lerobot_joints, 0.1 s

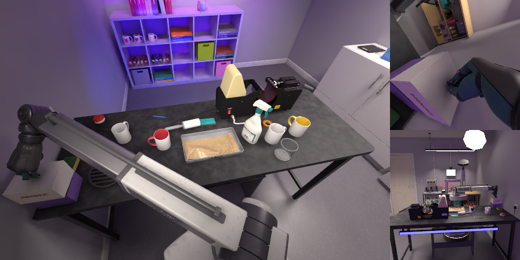R joints -44 97 296 47 -101 -137, 492 635 188, 2 51 -86, -100 3 0, 0, tips 15 40 122, 23 56 121, 6 54 122, -8 28 64, -17 31 56. Torso joints 629. Base. Camera 29 148 757, 63 -21 -74, -32 -95 0
{"j1.pos": -44.4, "j2.pos": 96.7, "j3.pos": 296.4, "j4.pos": 46.9, "j5.pos": -101.4, "j6.pos": -136.5, "grip.pos": 0, "thumb_x.pos": 15.1, "thumb_y.pos": 39.6, "thumb_z.pos": 122.0, "index_x.pos": 22.8, "index_y.pos": 55.8, "index_z.pos": 121.4, "middle_x.pos": 5.5, "middle_y.pos": 53.7, "middle_z.pos": 122.2, "ring_x.pos": -7.9, "ring_y.pos": 28.4, "ring_z.pos": 64.2, "little_x.pos": -16.7, "little_y.pos": 30.9, "little_z.pos": 56.1, "t1.pos": 628.7, "forward.pos": 0.0, "left.pos": 0.0, "turn_left.pos": 0.0}

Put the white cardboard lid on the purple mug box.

{"j1.pos": -44.9, "j2.pos": 96.9, "j3.pos": 298.7, "j4.pos": 44.8, "j5.pos": -102.2, "j6.pos": -137.6, "grip.pos": 0, "thumb_x.pos": 15.7, "thumb_y.pos": 55.3, "thumb_z.pos": 115.5, "index_x.pos": 21.7, "index_y.pos": 48.3, "index_z.pos": 118.9, "middle_x.pos": 5.4, "middle_y.pos": 46.6, "middle_z.pos": 118.2, "ring_x.pos": -8.1, "ring_y.pos": 28.6, "ring_z.pos": 62.9, "little_x.pos": -16.5, "little_y.pos": 31.0, "little_z.pos": 57.5, "t1.pos": 628.7, "forward.pos": 0.0, "left.pos": 0.0, "turn_left.pos": 0.0}
